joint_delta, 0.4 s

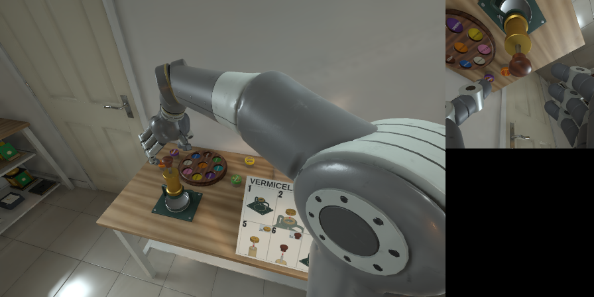R joints -38 8 6 91 -12 66 -111, 482 433 330, 23 36 -90, -71 70 9, 80, tips 0 -52 176, 30 50 178, 0 51 178, -30 50 178. Torso joints 621. Base. Camera 25 170 722, 77 12 -62, 15 -99 0

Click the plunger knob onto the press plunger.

R505466501480479567480499t500500500i500500500m500499500r500500500 B500500500
